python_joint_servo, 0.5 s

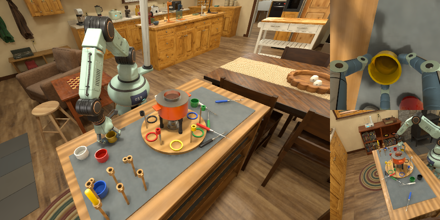R joints 45 44 92 6 55 -33, 322 -348 42, -18 19 -96, 93 -27 -23, 52, tips 0 -34 147, 29 17 147, -30 18 147. Torso joints 284. Base. Camera 973 -476 639, -62 49 -61, 65 75 -6
arm.servo_j([0.791, 0.766, 1.599, 0.111, 0.957, -0.575])
arm.gripper.move(0.052)
arm.move_thumb(0.000, -0.034, 0.147)
arm.move_index(0.029, 0.017, 0.147)
arm.move_middle(-0.030, 0.018, 0.147)
torso.move(0.284)
base.move(0.000, 0.000, 0.000)

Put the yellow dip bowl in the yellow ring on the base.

arm.servo_j([0.757, 0.745, 1.517, 0.111, 1.058, -0.531])
arm.gripper.move(0.037)
arm.move_thumb(0.000, -0.020, 0.143)
arm.move_index(0.013, 0.007, 0.140)
arm.move_middle(-0.013, 0.007, 0.140)
